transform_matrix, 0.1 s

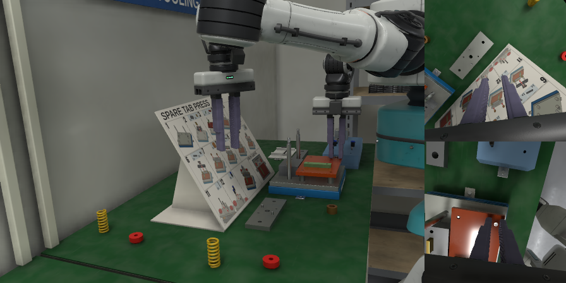R 318 -50 78, 0 0 -100, -90 -43 0, 15. L 361 340 178, 0 0 -100, 25 97 0, 26. Base. Camera -244 907 370, 74 -64 -22, -66 -75 -6
right matrix: 0.431 -0.902 0.002 0.318 -0.902 -0.431 0.002 -0.050 -0.001 -0.003 -1.000 0.078; gripper: 0.015
left matrix: -0.967 0.254 0.001 0.361 0.254 0.967 -0.001 0.340 -0.001 -0.001 -1.000 0.178; gripper: 0.026
base: 0.000 0.000 0.000

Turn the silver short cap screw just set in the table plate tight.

right matrix: 0.755 -0.655 0.001 0.318 -0.655 -0.755 0.003 -0.050 -0.001 -0.003 -1.000 0.077
left matrix: -0.967 0.254 0.001 0.361 0.254 0.967 -0.002 0.340 -0.001 -0.001 -1.000 0.178
